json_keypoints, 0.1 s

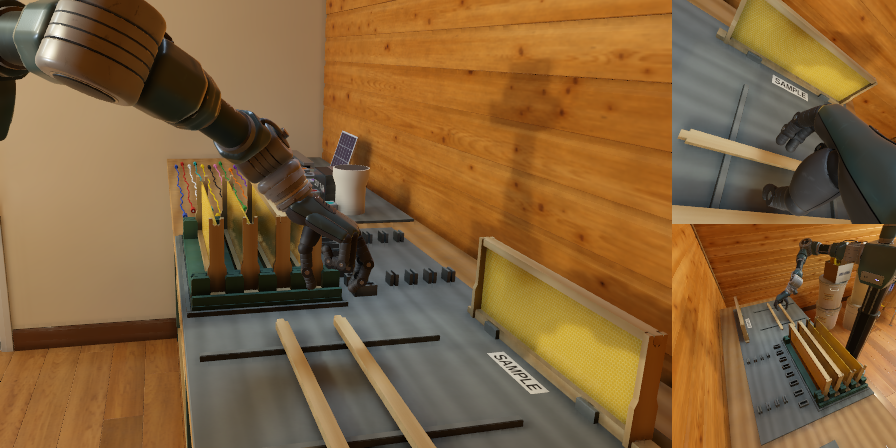R 491 -375 998, 0 -2 -100, 85 -52 2, 46, tips 15 16 125, 24 77 125, 7 77 126, -10 40 66, -21 39 59. Base. Camera 31 -1152 1323, 49 83 -25, 86 -50 3
{"arm": {"points": [490.5, -371.6, 1117.8, 462.6, -357.1, 997.3, 519.2, -391.9, 998.3], "thumb": [14.8, 16.0, 124.6], "index": [23.7, 77.4, 125.1], "middle": [6.6, 77.3, 125.6], "ring": [-9.7, 40.0, 66.1], "little": [-21.4, 39.1, 59.2]}, "base": [0.0, 0.0, 0.000]}

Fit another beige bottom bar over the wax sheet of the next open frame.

{"arm": {"points": [498.3, -414.7, 1085.3, 469.0, -403.2, 964.8, 529.2, -430.1, 965.7], "thumb": [14.9, 16.0, 124.6], "index": [24.0, 76.7, 125.1], "ring": [-9.8, 40.2, 65.5], "little": [-21.1, 38.5, 58.4]}}
